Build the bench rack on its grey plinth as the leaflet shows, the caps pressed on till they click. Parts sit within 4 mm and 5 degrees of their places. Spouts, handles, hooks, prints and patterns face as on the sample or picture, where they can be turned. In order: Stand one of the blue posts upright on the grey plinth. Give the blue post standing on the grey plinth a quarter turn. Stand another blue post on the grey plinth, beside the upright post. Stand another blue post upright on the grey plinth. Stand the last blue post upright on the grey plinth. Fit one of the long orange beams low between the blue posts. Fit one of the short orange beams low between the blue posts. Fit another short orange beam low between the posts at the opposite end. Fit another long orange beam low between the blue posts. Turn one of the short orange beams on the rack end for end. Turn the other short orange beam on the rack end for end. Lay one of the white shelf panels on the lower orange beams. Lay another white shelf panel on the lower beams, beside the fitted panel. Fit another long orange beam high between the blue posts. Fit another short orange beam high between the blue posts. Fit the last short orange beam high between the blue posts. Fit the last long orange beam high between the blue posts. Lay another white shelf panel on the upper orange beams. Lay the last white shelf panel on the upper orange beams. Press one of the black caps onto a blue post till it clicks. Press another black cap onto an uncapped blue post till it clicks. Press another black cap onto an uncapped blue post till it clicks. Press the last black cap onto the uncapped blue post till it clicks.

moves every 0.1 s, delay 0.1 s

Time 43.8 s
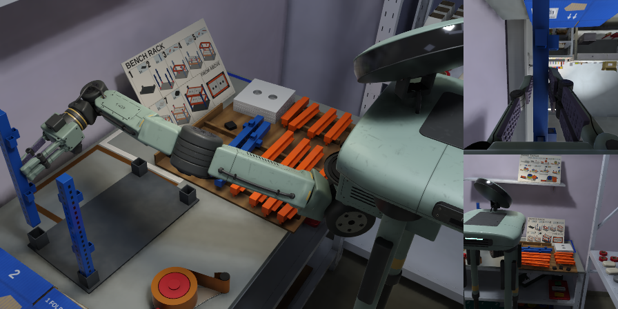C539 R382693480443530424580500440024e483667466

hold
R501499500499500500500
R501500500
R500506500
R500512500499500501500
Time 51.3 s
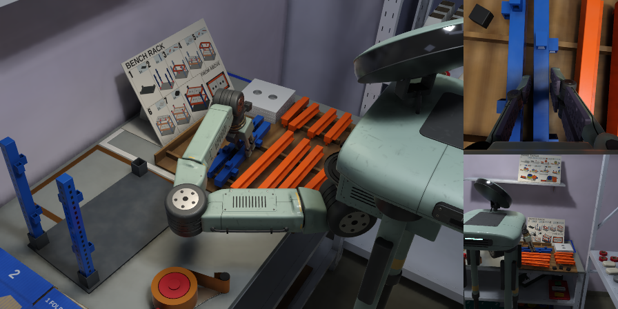C539 R513741565520591537588500452031e478702456

hold
hold
hold
hold
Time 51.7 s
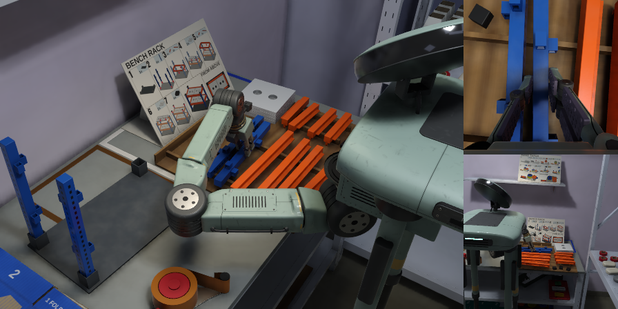C539 R513741565521591537588499452025e478702456

hold
hold
hold
hold
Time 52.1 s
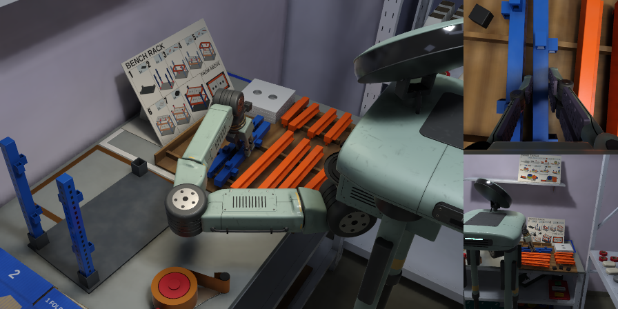C539 R513741565521591537588499452024e478702456

R500499500
R500495500
R500488500
R500479500
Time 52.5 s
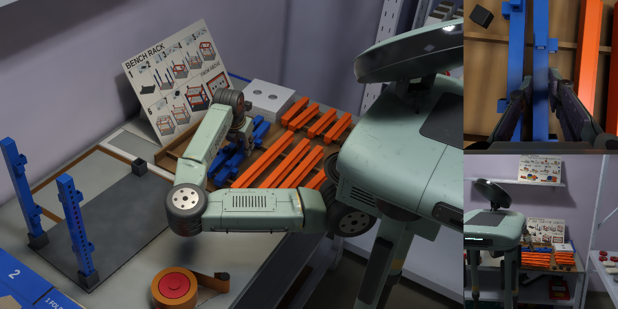C539 R513741565520591537588499452024e478702456

R500475500
R500477499
R501483500
R500490500
